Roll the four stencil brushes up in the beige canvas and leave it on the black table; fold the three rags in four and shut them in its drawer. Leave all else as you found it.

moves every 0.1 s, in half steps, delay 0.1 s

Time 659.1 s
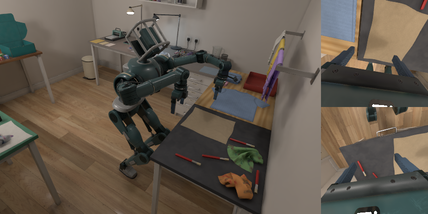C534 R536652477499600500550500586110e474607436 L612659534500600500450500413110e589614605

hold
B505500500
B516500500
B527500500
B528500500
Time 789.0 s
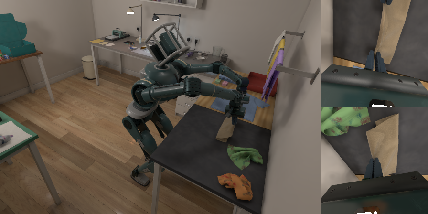C534 R634682479528596507416522549002e549604455 L651681508508595471416522550007e622632595

R530534482498500496500 L527534483498498496500e502512484
R521530488498500496500 L521528488
R513520492 L516520492498500499500
R507510497 L506512495
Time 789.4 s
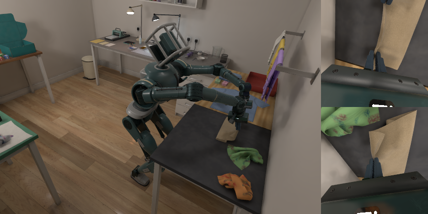C534 R637687477530595506416524549002e552610456 L655686506509595471416524549007e622634592

L501504498498500499500
hold
hold
hold
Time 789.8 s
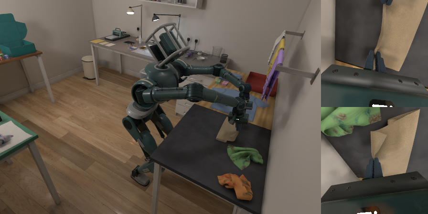C534 R638688477530595506416524549002e552611456 L655687505510595470416524549007e622635592

R505502496500500497500 L505502496500500497500
R510504493497500493500 L511506495497500493500
R515508489494502491500 L515510493496500492500
R518510488494502491500e502512497 L519512491494500491500
R517512490495500489500e503514492 L518514488494500491500
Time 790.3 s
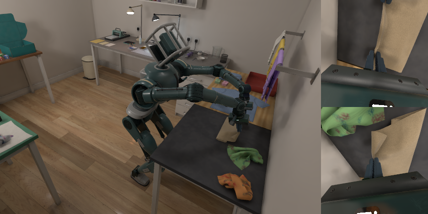C534 R640689476535594503418529548002e553612456 L658688504514594468418529549007e622636592

R517516490495500489500e502514494 L515516489494500491500
R514516491493500490500 L514516491494500491500
R514516491493500490500 L516516492494500491500
R513518492496500492500 L513518492496500492500
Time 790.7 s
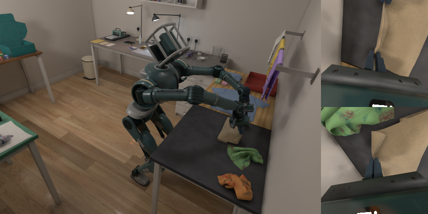C534 R644693473543590499420539547002e553614455 L662692502522591463420538547007e622638591

R512520494497500493500e506516499 L509520494495500494500
R508520496e504518495 L508518496496500495500
R505516496498500496500e505518494 L507516497
R505514496 L505514496
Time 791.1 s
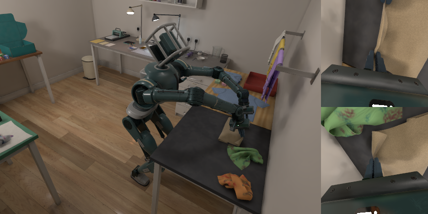C534 R646697472546589497422542546002e554617455 L664696501525589461422542546007e622640591

R503510500 L503512500
R500504500 L500506500498498499500
L500500500
L500500500500500500500
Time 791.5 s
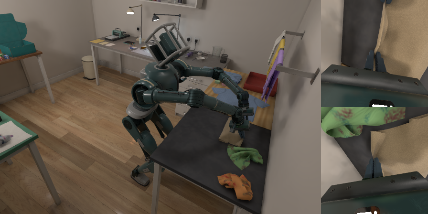C534 R646698472547588497422543546002e554619455 L664698501526589461422543545007e622641591

hold
hold
hold
hold
R503502500500502500512 L501500498500500500511
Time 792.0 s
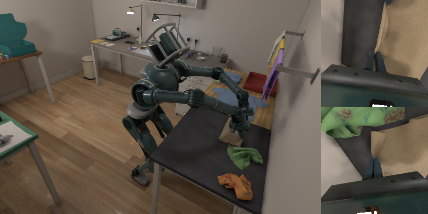C534 R646698472546588497422542546002e554619455 L664698501525589461422542546007e622641591

R503502500499502502518 L501500498500502500513
hold
R500498500
hold
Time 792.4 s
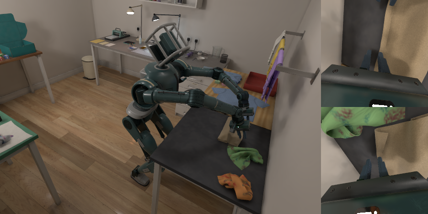C534 R647699472546589496422542546020e555619455 L664698500525589461422542546020e622641591

R500498500 L500498500
R498490503 L498490503
R492480504502500501504 L492478504502500501504
R484464508504500505500 L484464508504500505500
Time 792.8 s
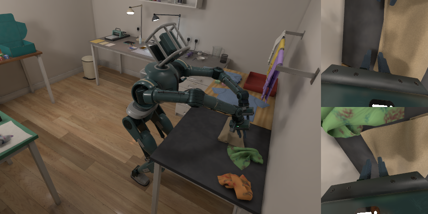C534 R645695473545589497422541547023e554617455 L663695501524589462422541547024e622640592

R480458510506498509500 L479458509506500509500
R485472507 L487472508
hold
R499500502
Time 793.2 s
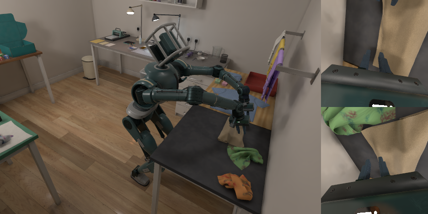C534 R643690474542591499420537547024e552614453 L661690502521591464420538547024e622637592

R500500500
L498500499
hold
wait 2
R490494503504500508538 L489496502502500504540
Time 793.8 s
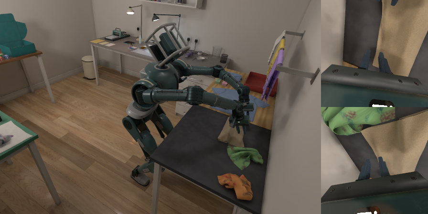C534 R643690474542591499420537547024e552614453 L661690502521591464420537547024e622637592

R478488506509500514500 L478492504506500509540
R469484509512502521500 L468486504508500513540
R462482512514500525500e501500496 L460486504508500516533e500482490
R459480515517500527500e497502493 L458490504510500517500
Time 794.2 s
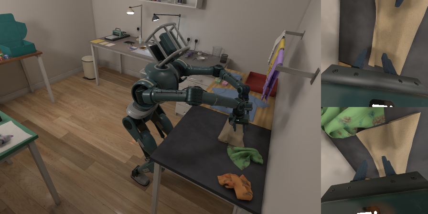C534 R636686476526596509415518550056e551614452 L653687503511594469417526549057e622635591

R457480516517500527500 L458494504512498518500
R457486516517500527500 L458498500513498519500
R456488517517498527500 L460502498513500519500
R454490516516500526500 L460508498510500520500
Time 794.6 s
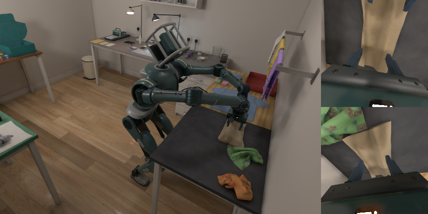C534 R626683480506598521414494551062e551615450 L644687503497597478414509550067e622633587

R453490518515500528500 L462512498510500520500
R456492517514500525500 L468516497510500517500
R459496515514500522500 L470516493509500514500
R466498513512500518500 L477514494508500513500
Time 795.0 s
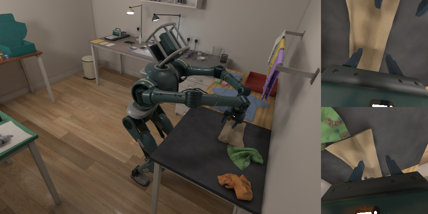C534 R617682483490595530417476550062e550616449 L637690502486598484413496550067e622635582

R476496510508500513500 L485512497506500509500
L493508500502500504500
R496500502
hold
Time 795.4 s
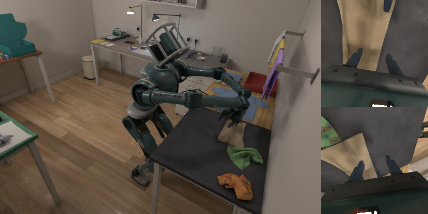C534 R614681484485593533418469549062e550617448 L635691502482597486414491550067e622636580

hold
L497506500500500500506
L496512502
L494520501498502499500
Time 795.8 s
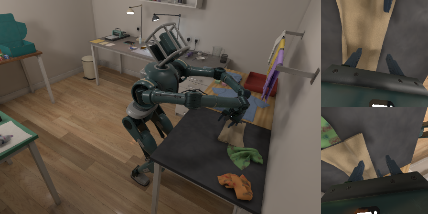C534 R614681484485593533418469549062e550617448 L634693502482597486414491550073e622637581

L494524501
L497526500500500497500
L499526502
L500524500
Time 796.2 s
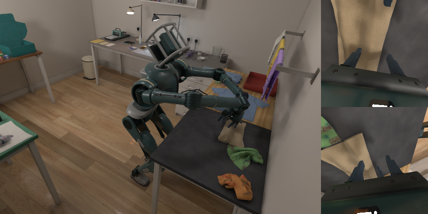C534 R614681484485593533418469549062e550617448 L634699502484598486414493551073e622640582

L500522500
L500518500
L500512500
hold
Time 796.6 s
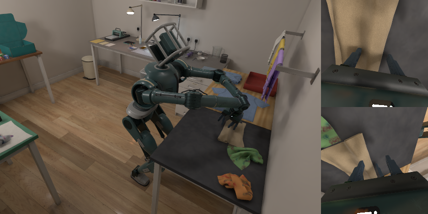C534 R614681484485593533418469549062e550617448 L634702502484598486414493551073e622642581

hold
hold
L498502499499500502495
L497502500
L496502502
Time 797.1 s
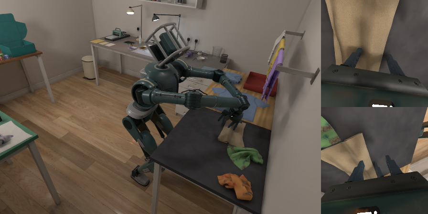C534 R614681484485593533418469549062e550617448 L633703502483597485414493551068e622642582

L497502500498500499495
hold
L500500500500500500495
hold
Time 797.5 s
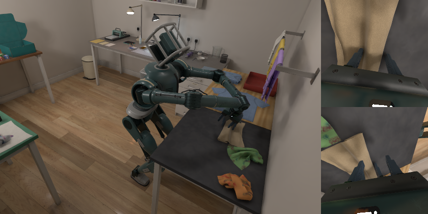C534 R614681484485593533418469549062e550617448 L633703502483597485414493551058e622642582

L500500500500500500495
L499500502
L499500502500500500495e501490498
Le500494500
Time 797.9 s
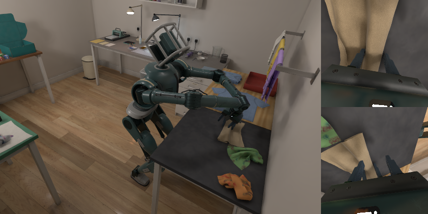C534 R614681484485593533418469549062e550617448 L633703502483597485414493551049e622641582

L500500500500500500495
hold
L500502500500500500496
hold
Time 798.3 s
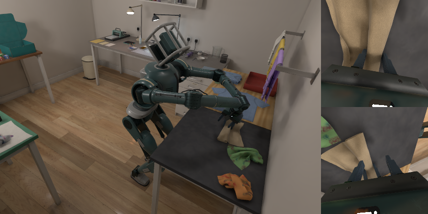C534 R614681484485593533418469549062e550616448 L633703502483597485414493551040e622641582

L500500500500500500495
hold
L500500500500500500495
hold
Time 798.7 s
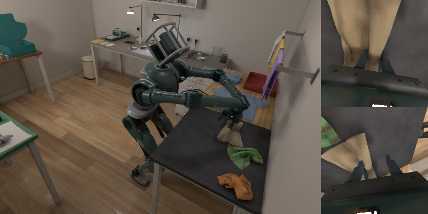C534 R614681484485593533418469549062e550616448 L633703502483597485414493551032e622641582

L500502500500500500495
hold
hold
hold
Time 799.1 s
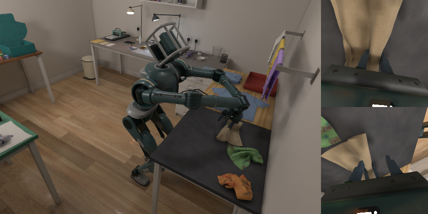C534 R614681484485593533418469549062e550616448 L633703502483597485414493551031e622641582

L500502500500500500495
hold
hold
hold
L497496500501500498500
